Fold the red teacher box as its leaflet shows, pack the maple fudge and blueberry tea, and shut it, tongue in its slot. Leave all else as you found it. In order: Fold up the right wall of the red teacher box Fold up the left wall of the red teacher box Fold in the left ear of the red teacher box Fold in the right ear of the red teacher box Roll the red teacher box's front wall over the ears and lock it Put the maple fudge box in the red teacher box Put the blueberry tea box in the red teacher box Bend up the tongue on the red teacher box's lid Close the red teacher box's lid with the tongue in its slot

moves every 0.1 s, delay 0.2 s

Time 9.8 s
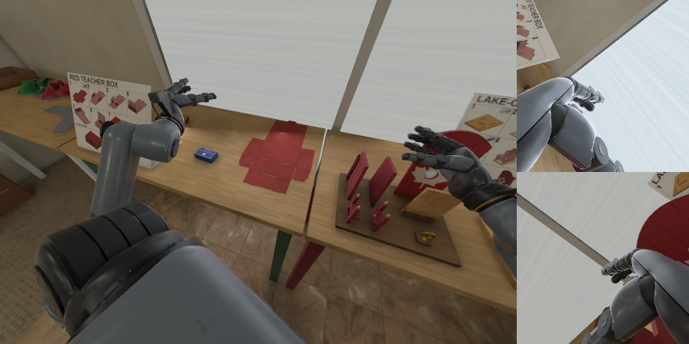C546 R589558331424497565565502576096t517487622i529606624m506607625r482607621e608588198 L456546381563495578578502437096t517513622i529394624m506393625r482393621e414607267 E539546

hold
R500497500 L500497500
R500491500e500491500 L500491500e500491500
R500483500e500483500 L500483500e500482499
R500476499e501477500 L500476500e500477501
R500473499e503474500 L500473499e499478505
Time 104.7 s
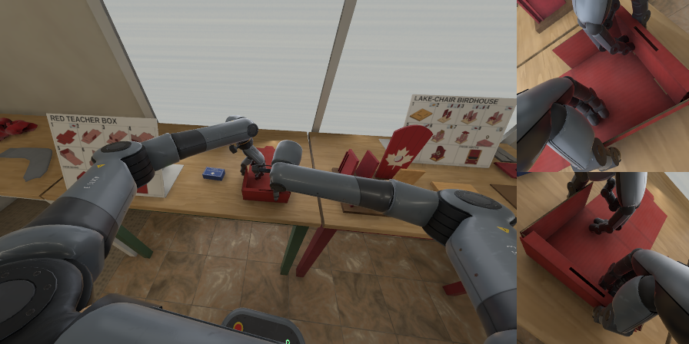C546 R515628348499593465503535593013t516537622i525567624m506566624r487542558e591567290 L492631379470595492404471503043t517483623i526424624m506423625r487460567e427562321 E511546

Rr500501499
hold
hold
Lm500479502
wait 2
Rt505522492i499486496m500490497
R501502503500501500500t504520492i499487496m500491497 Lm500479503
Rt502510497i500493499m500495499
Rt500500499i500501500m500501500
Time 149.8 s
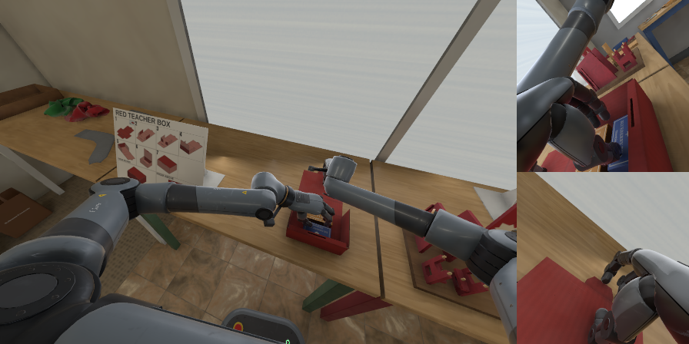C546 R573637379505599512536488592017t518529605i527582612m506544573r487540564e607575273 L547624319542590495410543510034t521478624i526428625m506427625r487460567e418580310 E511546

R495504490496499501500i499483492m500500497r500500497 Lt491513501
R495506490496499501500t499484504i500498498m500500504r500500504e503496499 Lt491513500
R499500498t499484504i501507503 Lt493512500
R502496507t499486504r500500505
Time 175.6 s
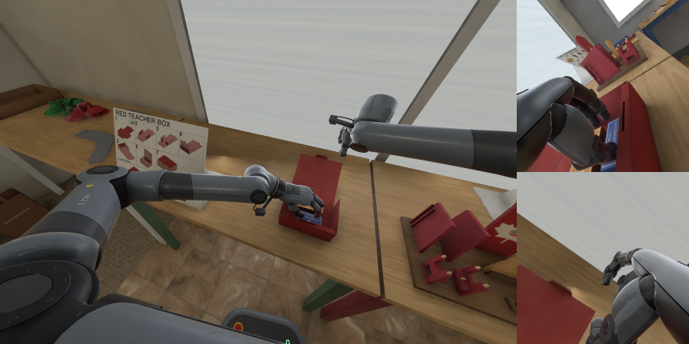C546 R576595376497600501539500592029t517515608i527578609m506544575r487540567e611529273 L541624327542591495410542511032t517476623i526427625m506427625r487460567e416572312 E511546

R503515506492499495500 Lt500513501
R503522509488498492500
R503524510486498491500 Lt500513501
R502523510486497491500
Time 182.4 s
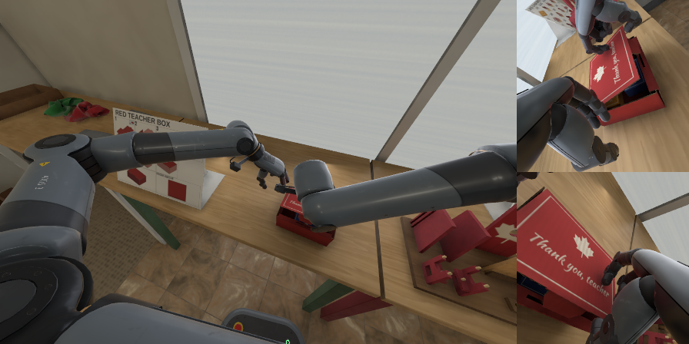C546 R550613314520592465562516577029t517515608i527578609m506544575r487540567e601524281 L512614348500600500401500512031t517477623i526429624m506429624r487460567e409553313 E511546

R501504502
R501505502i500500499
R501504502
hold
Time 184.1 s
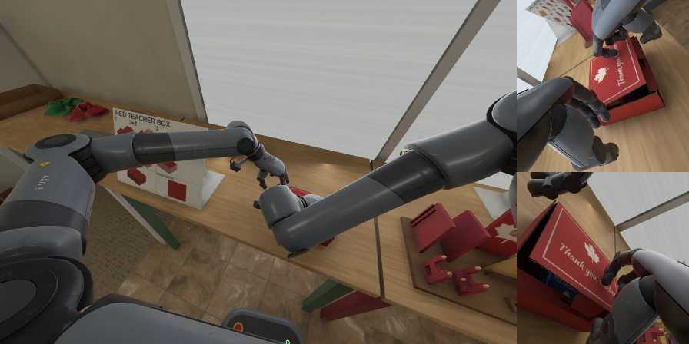C546 R541617314539591483564487575029t517515608i527578609m506544575r487540567e579522294 L512614348500600500401500512031t517477623i526429624m506429624r487460567e409553313 E511546

R501502505505500496500t502518495i499483493m500500497r500500497e487500503
Ri499487496m500500497r500500497
Rt501508499i500494500m500500497r500500497
R500501500500500500500t500502500i500500503m500500497r500500497
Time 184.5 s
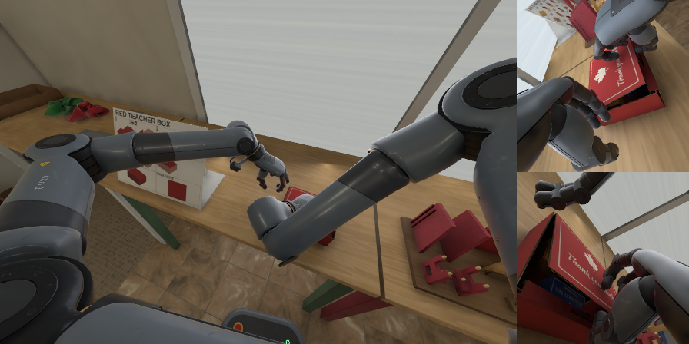C546 R540618317547588493562472573013t518525606i526567605m506544572r487540564e568520297 L512614348500600500401500512031t517477623i526429624m506429624r487460567e409553313 E511546

Rt499501500i500502503m500500497r500500497
R501501500t500502499i500500502m500500497r500500497
Ri500499502m500500497
Rt500501500i500499502m500500497r500501498
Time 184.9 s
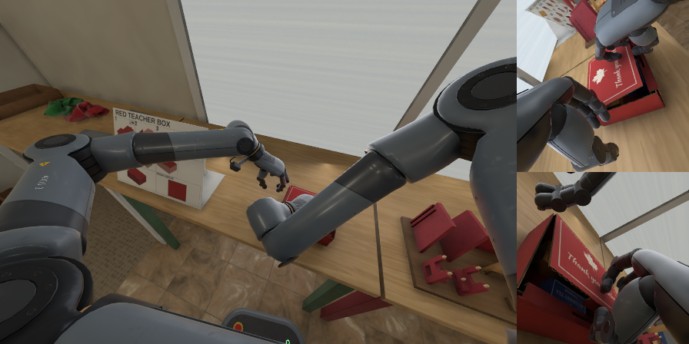C546 R540618317548588494562471573009t518528607i526564605m506544568r487540560e568520297 L512614348500600500401500512031t517477623i526429624m506429624r487460567e410553313 E511546

Rm500500499r500502500
Rm500500501r500501501
Rm500500503r500500502
Rt500501500m500500503r500499502
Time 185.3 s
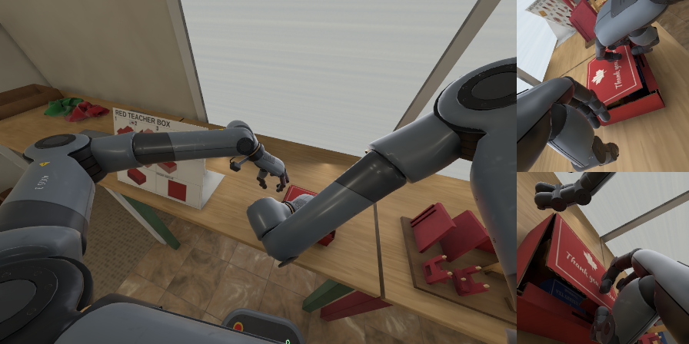C546 R540618317548588494562471573008t518529607i525563608m506544565r487541558e568520297 L512614348500600500401500512031t517477623i526429624m506429624r487460567e409553313 E511546

R500499499i500500501m500500503r500499503
R500497498m500500503
R499497497m500500503r500500503
R498499495t500492500i501508500e493496500
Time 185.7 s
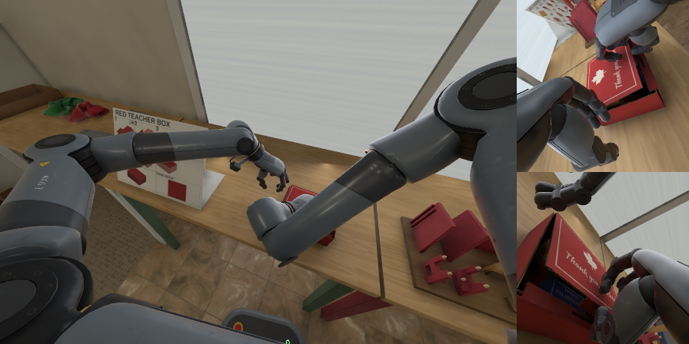C546 R540618317548588494562471573008t518529607i525563608m506544568r487541561e568520297 L512614348500600500401500512031t517477623i526429624m506429624r487460567e409553313 E511546

R498500496m500500502r500500502e492493499
Rt499497501i500503501m500500504r500499504 Le499496500
Rt499496501i500504501
Ri501504501
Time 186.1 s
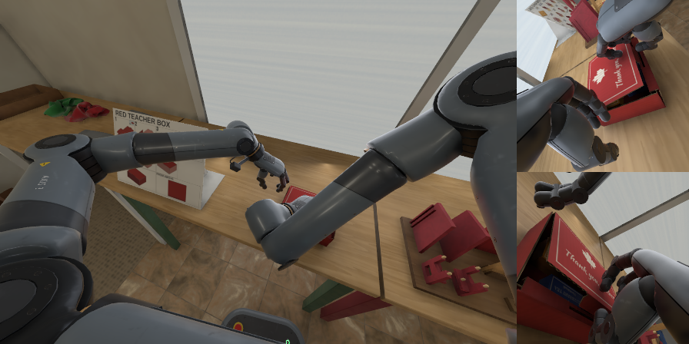C546 R540617316548588494562471573015t518524607i526569608m506544571r487541563e566518297 L512614348500600500401500512031t517477623i526429624m506429624r487460567e409553313 E511546

Rt500497500
Ri500503500
hold
R499502499
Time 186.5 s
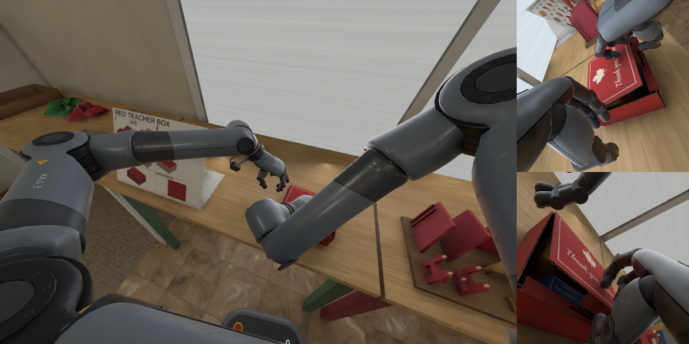C546 R540617316548588494562471573021t517521608i526573609m506544575r487540567e566518297 L512613348500600500401500512031t517477623i526429624m506429624r487460567e409551313 E511546

R499504498
R499504498i500499500
R500502499
Ri500498499
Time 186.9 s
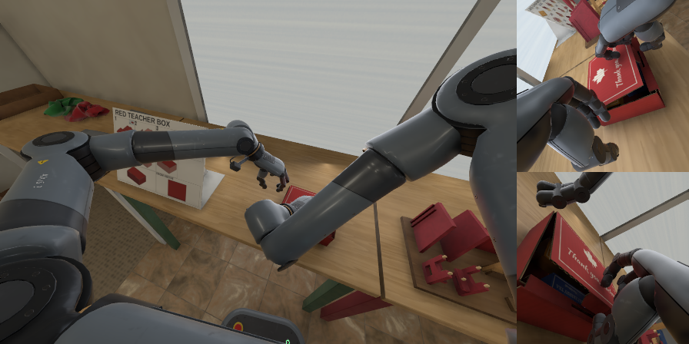C546 R539618315548588494562471573022t517521608i526574609m506544575r487540567e565519297 L512613348500600500401500512031t517477623i526429624m506429624r487460567e409551313 E511546

hold
hold
Ri500499500
hold
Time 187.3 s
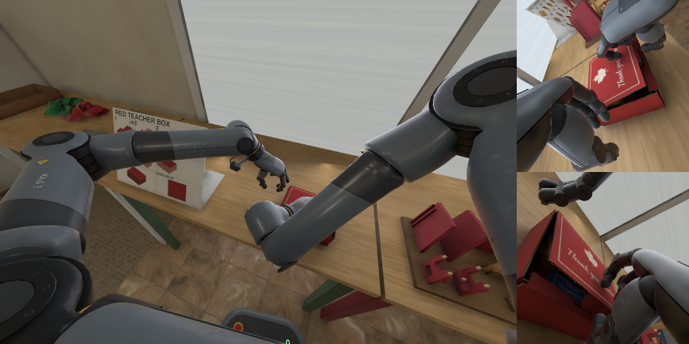C546 R539618315548588494562471573021t517521608i526573609m506544575r487540567e565519297 L512613348500600500401500512031t517477623i526429624m506429624r487460567e409551313 E511546

R500501500
R500503500
R500504499
R500504499
Ri500500501
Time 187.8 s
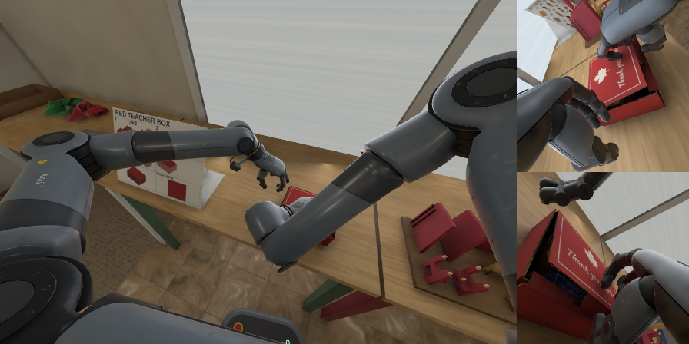C546 R539619315548588494562471573021t517521608i526572608m506544575r487540567e565519297 L512613348500600500401500512031t517477623i526429624m506429624r487460567e409551313 E511546

hold
hold
hold
R500501501496500503500
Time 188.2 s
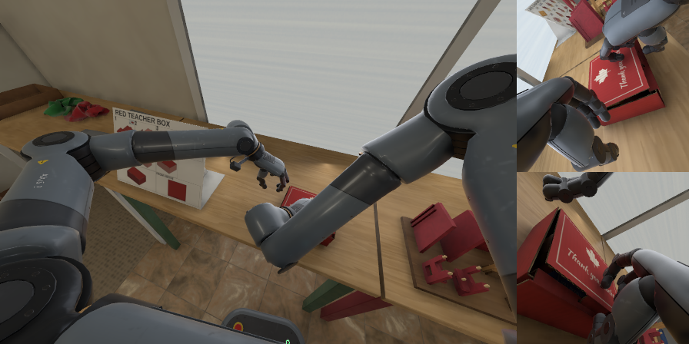C546 R539620315548588494562471573020t517521608i526572609m506544575r487540567e565520298 L512613348500600500401500512031t517477623i526429624m506429624r487460567e409551313 E511546

R500502501492500507500
R501502501490500508500
R502502500491500507500
R502502500493500506500
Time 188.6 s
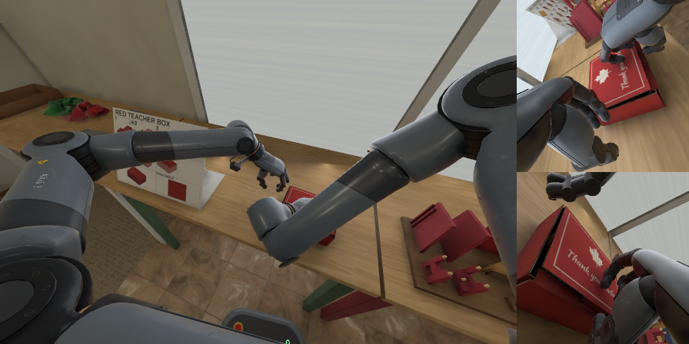C546 R539620315542590487564481575020t517521608i526572609m506544575r487540567e568520297 L512613348500600500401500512031t517477623i526429624m506429624r487460567e410551313 E511546

R500503500494500506500
hold
R500502500
hold
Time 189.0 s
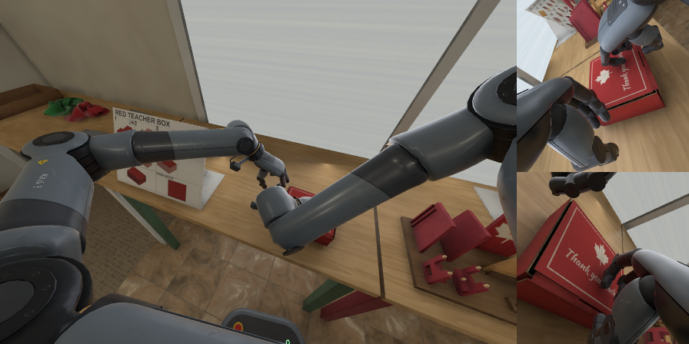C546 R539621315534591478565494576020t517521608i526572609m506544575r487540567e575519295 L512613348500600500401500512031t517477623i526429624m506429624r487460567e409552314 E511546

hold
R500499500i500501501
R500497500499500500500
R500495500
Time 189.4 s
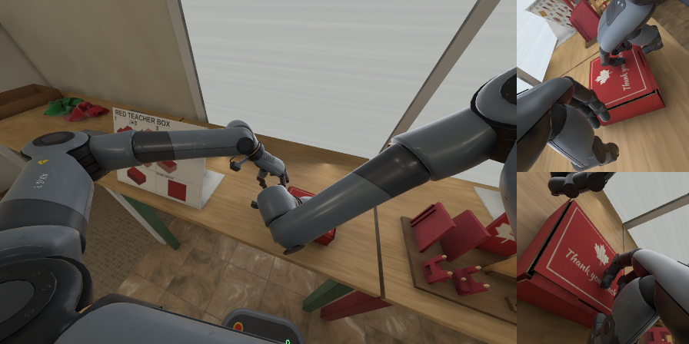C546 R539621315534592478565494576020t517521608i526572609m506544575r487540567e575519295 L512613348500600500401500512031t517477623i526429624m506429624r487460567e409552314 E511546

R500494500
R500495499
hold
hold
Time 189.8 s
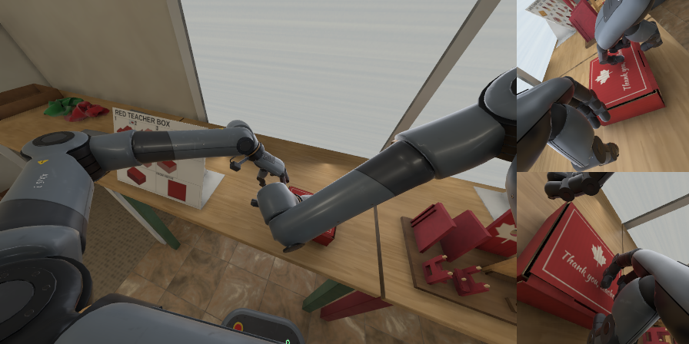C546 R539619315534591477565495576021t517521608i526572609m506544575r487540567e576518294 L512613348500600500401500512031t517477623i526429624m506429624r487460567e409551313 E511546

hold
R503489501t500498500i500502500 L499494499t500503500i500497500m500497500
R507478501t500497500 L498487499
R510476500t500496500i500504499e511480487 L498484498t500505500i500495500m500495500
R512480499500500499500i500502499e511484488 L498485497t500503500i500498500m500498500
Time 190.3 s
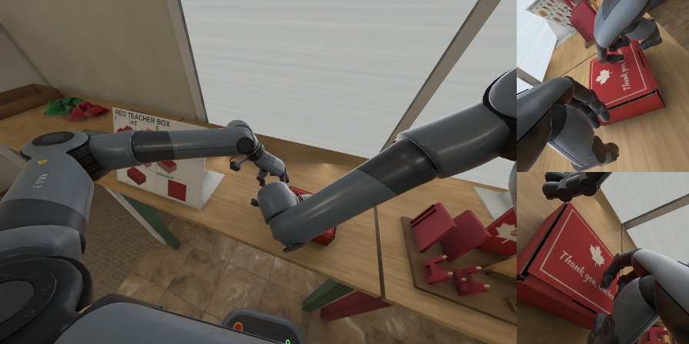C546 R540617314534591477565495576021t517520608i526573610m506544575r487540567e577516293 L511613347500600499401500512032t517477623i526429624m506429624r487460567e409551313 E511546

R514483499t500495502i500504501e513488488 L497485498t500506500i500495500m500495500
R515485499500500498500t500497500i500502500 L497485499t500503500i500498500m500498500
R516486498501500498500t500495505i500505505 L498485499t500506500i501494500m500494500
R515486497501500498500t500496504i500504504 L498485498t500502500i500498500m500498500
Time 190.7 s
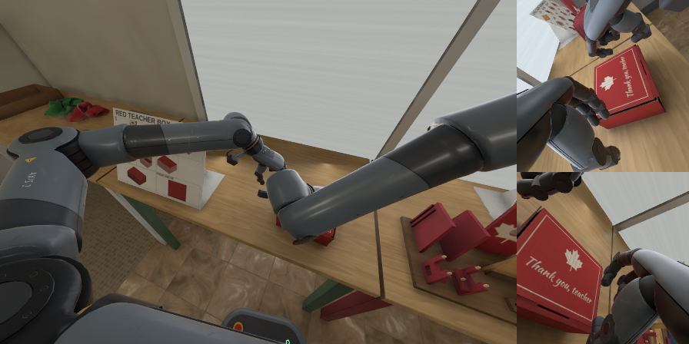C546 R545608315534591477565495576027t517516608i527576609m506544575r487540567e582510288 L510606347500600500401500512041t517482623i526424624m506424624r487460567e408548313 E511546

R515486498t500495506i500506507 L497485498t500506500i501493500m500494500
R515487498500500498500t500497503i500502503 L497485498t500502500i500498500m500498500
R516486498t500496506i500504506 L497485498t500507500i501493500m500493500
R515487498500500498500t500498503i500502503e509489485 L498486498500500500500t500502500i500499500m500498500
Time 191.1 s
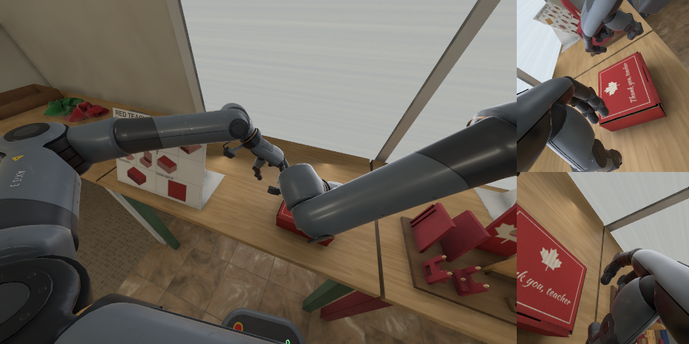C546 R551602314536591478565492576036t517511613i527582614m506544575r487540567e588506282 L509600346500600500401500512051t517487623i527420625m506419625r487460567e406546312 E511546

R511489498t500495507i500504507e494478486 L498488499t500507500i501494500m500494500
R506493498t500497505i500503505e474464485 L498491499i500495500m500495500
R502496497499499499500e443446480 L498492499
R506493499500500499500e424442471 L498493499
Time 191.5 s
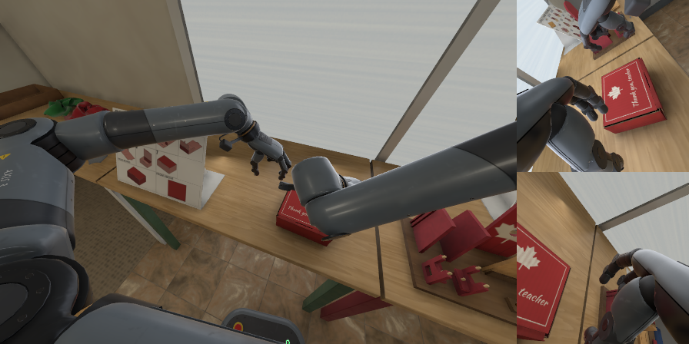C546 R557597313538590478564491576042t517507618i527587620m506544575r487540567e590500276 L508594346500600500401500512061t517492623i527415625m506414625r487460567e405543311 E511546

R507491501t500499500e447463476 Lt500501500
R504494501501501500500e481488489
hold
R502501501
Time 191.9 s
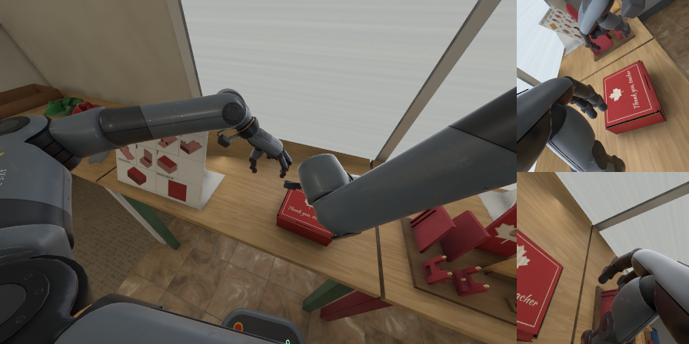C546 R561594313539589478564490576045t517504623i527589624m506544575r487540567e567481266 L508591345501600500401501512070t517496623i527410625m506410625r487460567e406542310 E511546

hold
hold
R498499499 L498499499
R499499499 L499499499
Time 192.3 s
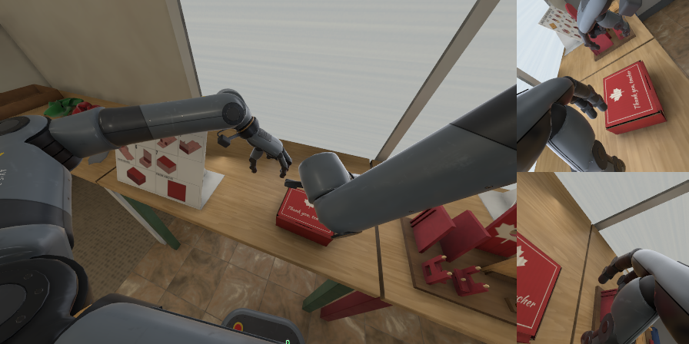C546 R560594313539590478565490575046t516503622i527589624m506544575r487540567e566480265 L508591345500600500401500512070t517497623i528410625m506410625r487460567e404542310 E511546

hold
hold
R499500500
hold
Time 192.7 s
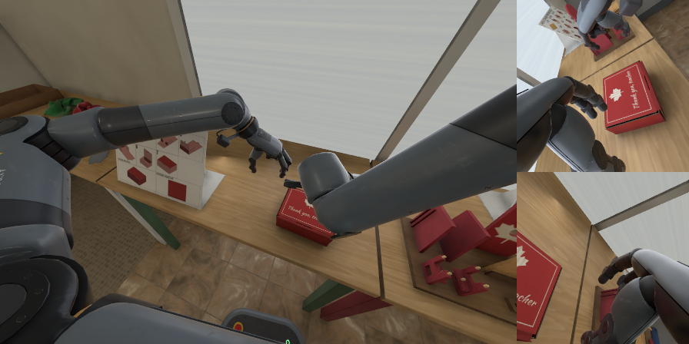C546 R560594312539589478565490575046t516503622i527589624m506544575r487540567e566480265 L507591345500600500401500512070t517497623i527410625m506410625r487460567e404542310 E511546

hold
hold
hold
hold
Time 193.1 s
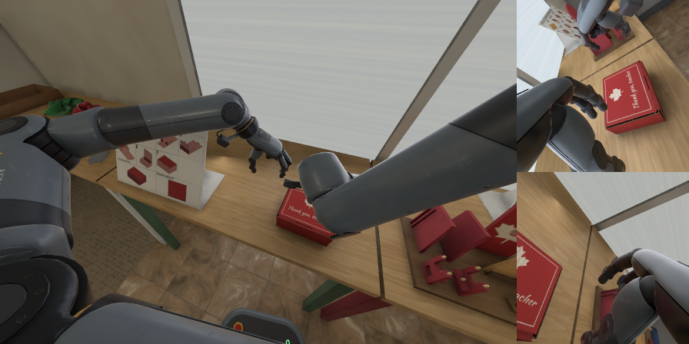C546 R560594312539589478565490575046t516503622i527589624m506544575r487540567e566480266 L507591345500600500401500512070t517497623i527410625m506410625r487460567e404542310 E511546

hold
hold
hold
hold
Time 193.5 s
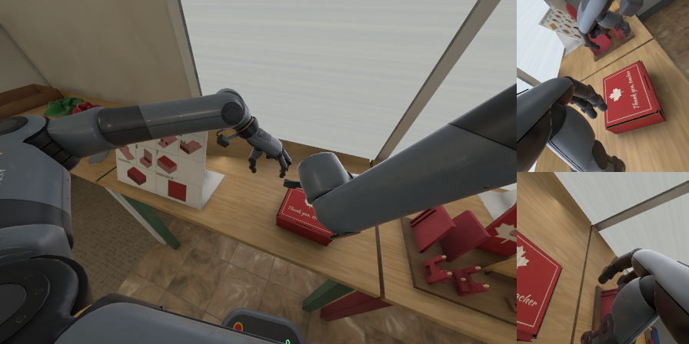C546 R560594312539589478565490575046t516503622i527589624m506544575r487540567e566480266 L507591345500600500401500512070t517497623i528410625m506410625r487460567e404542310 E511546

hold
hold
hold
hold
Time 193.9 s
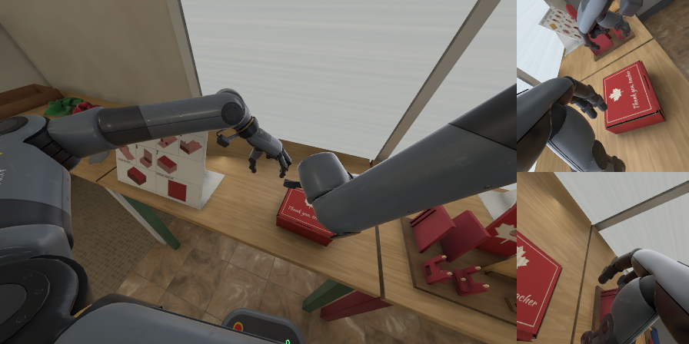C546 R560594312539589478565490575046t516503622i527589624m506544575r487540567e566480266 L507591345500600500401500512070t517497623i527410625m506410625r487460567e404542310 E511546

done
